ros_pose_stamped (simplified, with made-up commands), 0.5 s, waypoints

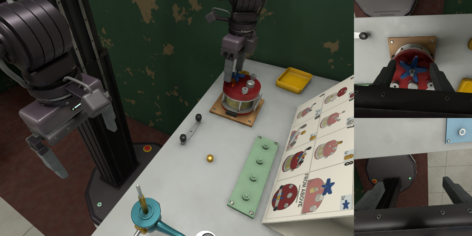R 209 -243 177, 0 0 -100, 0 -100 0, 110. L 330 196 125, 0 0 -100, 12 99 0, 63. Base. Camera 485 -369 489, -39 60 -70, 86 51 -3
right_pose: {position: {x: 0.2090, y: -0.2432, z: 0.1773}, orientation: {x: -1.000, y: 0.000, z: 0.000, w: 0.000}}
right_gripper: {position: 0.1100}
left_pose: {position: {x: 0.3304, y: 0.1961, z: 0.1251}, orientation: {x: -0.059, y: -0.998, z: -0.001, w: 0.001}}
left_gripper: {position: 0.0627}
base: {forward: 0.0000, left: 0.0000, turn_left: 0.000}

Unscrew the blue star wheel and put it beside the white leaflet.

right_pose: {position: {x: 0.2090, y: -0.2433, z: 0.1773}, orientation: {x: -1.000, y: 0.000, z: -0.001, w: 0.000}}
left_pose: {position: {x: 0.3309, y: 0.1972, z: 0.1253}, orientation: {x: -0.151, y: -0.989, z: 0.001, w: -0.001}}
left_gripper: {position: 0.0439}
